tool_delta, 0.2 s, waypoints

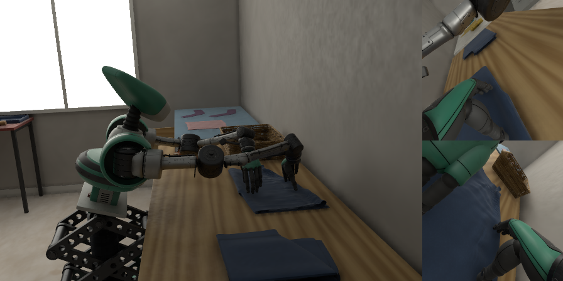R 307 581 1559, 19 98 0, -10 2 99, 96, tips 15 -12 123, 21 106 124, 4 106 126, -13 107 122, -28 104 102. L 124 576 1541, 0 100 0, -8 0 100, 96, tips 15 12 123, 21 -104 125, 4 -106 126, -13 -107 122, -28 -105 102. Base. Camera 1393, -1 24 97, 100 4 0

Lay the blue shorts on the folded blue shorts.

R500501500t500500501i500500499m500500500l500500500 L500500500t500500501i500499500m500501500r500501500l500501500 B500500500
